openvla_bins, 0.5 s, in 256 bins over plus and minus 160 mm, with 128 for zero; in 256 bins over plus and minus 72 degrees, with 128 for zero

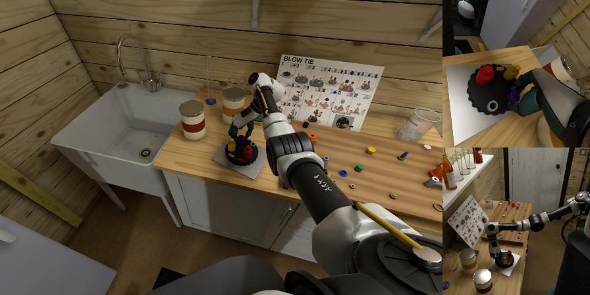R 83 -42 816, 0 67 75, -97 18 -16, 25, tips 16 26 125, 24 65 126, 6 66 126, -10 40 66, -21 39 59. Base. Head -21 48. Camera 1548, 0 -67 -75

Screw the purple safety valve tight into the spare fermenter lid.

129 129 128 128 127 127 17 129 141 124 127 123 126 127 121 126 128 128 123 129 128 125 128 128 128 128 128
